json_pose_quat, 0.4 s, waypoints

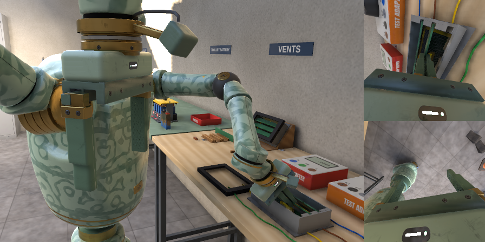R 351 -449 323, 0 0 -100, 0 -100 0, 110. L 594 49 48, 55 45 -71, -55 -44 -71, 3. Base. Camera 517 -727 443, -29 93 -23, 95 30 2
{"right": {"position": [0.351, -0.449, 0.323], "rotation": [0.000, 1.000, 0.000, 0.000], "gripper": 0.110}, "left": {"position": [0.594, 0.049, 0.048], "rotation": [0.347, -0.834, 0.396, -0.162], "gripper": 0.003}, "base": [0.000, 0.000, 0.000]}

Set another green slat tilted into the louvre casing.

{"left": {"gripper": 0.013}}
